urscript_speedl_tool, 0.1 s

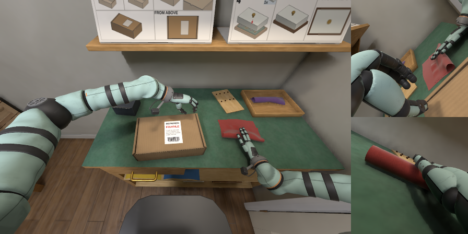R 313 563 258, -28 80 53, 24 -47 85, 27, tips 46 87 63, 22 122 80, 4 131 83. L 61 393 342, 39 92 2, -92 39 -3, 29, tips 12 -19 104, 18 -60 105, 3 -60 105. Base. Head 0 43. Camera 537, 0 79 62, 100 0 0

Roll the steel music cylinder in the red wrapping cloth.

speedl(in_tool([0.000, -0.020, -0.016, 0.00, 0.00, 0.00]), a=5) # right
rq_move(182) # right
set_thumb([0.000, 0.000, 0.000]) # right
set_index([0.000, 0.000, 0.000]) # right
set_middle([-0.001, -0.005, 0.010]) # right
speedl(in_tool([0.000, 0.000, 0.000, 0.00, 0.00, 0.00]), a=5) # left
rq_move(164) # left
set_thumb([0.000, 0.000, 0.000]) # left
set_index([0.000, 0.000, 0.000]) # left
set_middle([0.000, 0.000, 0.000]) # left
set_base([0.000, 0.000, 0.00])
set_head([0.00, 0.00])
